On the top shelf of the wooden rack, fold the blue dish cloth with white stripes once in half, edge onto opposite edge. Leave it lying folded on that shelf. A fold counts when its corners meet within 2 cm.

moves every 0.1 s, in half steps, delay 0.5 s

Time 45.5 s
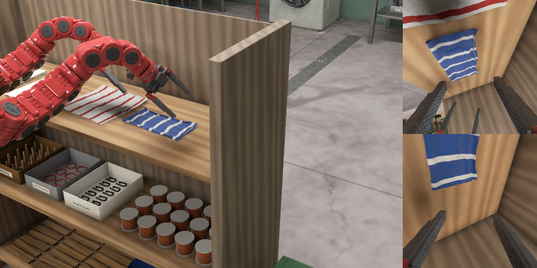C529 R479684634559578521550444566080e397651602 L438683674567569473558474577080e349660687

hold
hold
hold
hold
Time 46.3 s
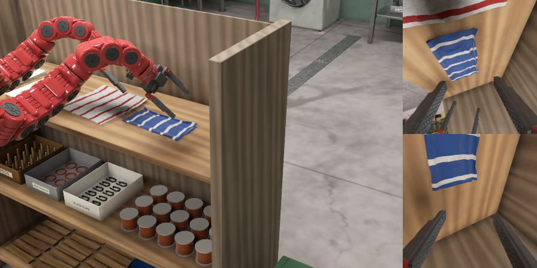C529 R479684634559578521550444566080e396651602 L438683674567569473558474577080e349660687

done
